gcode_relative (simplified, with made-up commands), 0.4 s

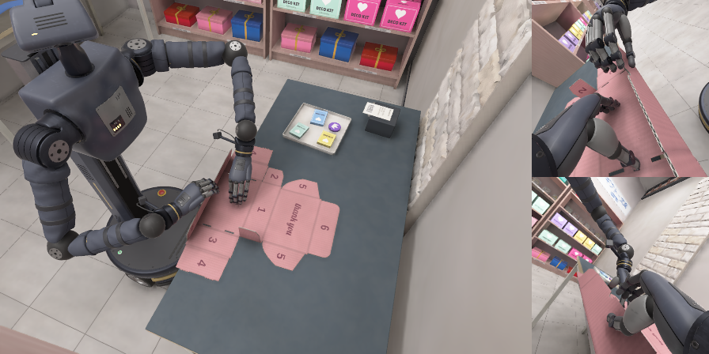R 429 -51 76, 26 66 -71, 27 65 71, 39, tips 19 21 124, 21 74 125, 4 74 126, -13 75 122, -28 77 109. L 497 42 15, 1 -3 -100, -15 99 -3, 96, tips 15 12 123, 21 -106 124, 3 -108 125, -13 -107 122, -28 -104 102. Base. Camera 834 -561 987, -21 57 -80, 93 36 1

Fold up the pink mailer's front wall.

T1 G91 G1 X-15.7 Y1.3 Z2.2 A-3.7 B1.2 C1.3 S35.3
T1 M100 (thumb) -3.5 -0.3 1.0
T2 M100 (middle) 0.9 1.7 0.8
